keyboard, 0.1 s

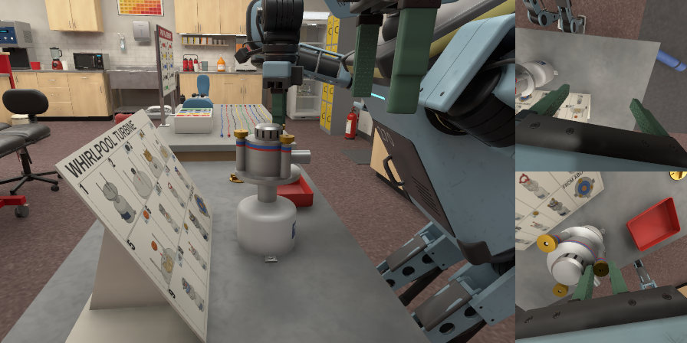R 46 125 678, 1 100 0, 22 0 97, 27. L 115 27 320, 0 100 0, -4 0 -100, 110. Base. Camera 375, 0 32 95, 100 -1 0

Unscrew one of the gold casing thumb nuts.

R> q12 x11
